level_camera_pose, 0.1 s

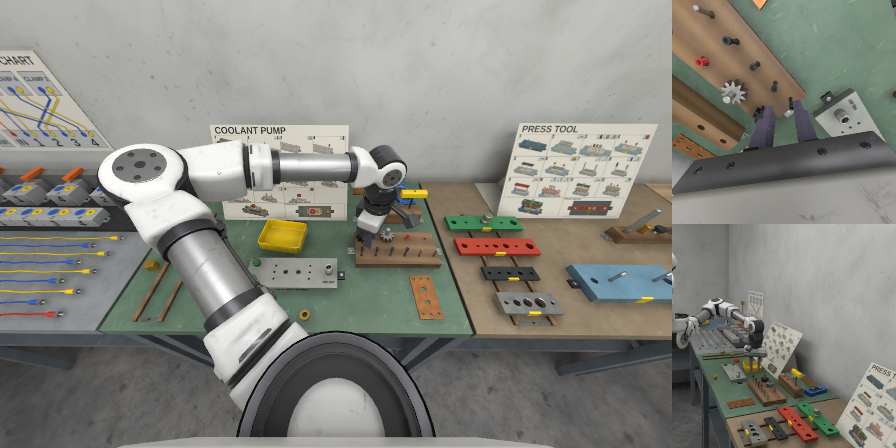R 93 473 363, 0 100 0, -49 0 -87, 26. Base. Head 0 49. Camera 575, 0 75 66, 100 0 0
R523618341500600500451500413026 B500500500 E500500

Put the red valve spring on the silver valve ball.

R538618348500600500450500413026
